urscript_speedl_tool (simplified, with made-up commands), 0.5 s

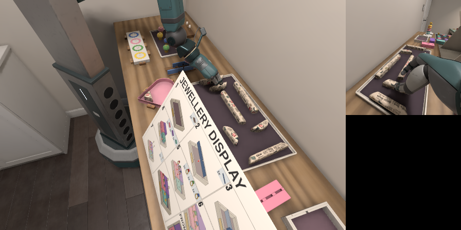R 174 465 529, 56 80 23, 37 0 -93, 16, tips 15 25 124, 15 69 125, 6 43 74. Base. Camera 1396, -2 80 60, 100 2 0

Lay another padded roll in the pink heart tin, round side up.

speedl(in_tool([-0.002, 0.000, 0.068, 0.02, 0.03, -0.04]), a=5)
rq_move(212)
set_thumb([0.000, 0.000, 0.000])
set_index([0.000, 0.000, 0.000])
set_middle([0.000, 0.000, 0.000])
set_base([0.000, 0.000, 0.000])
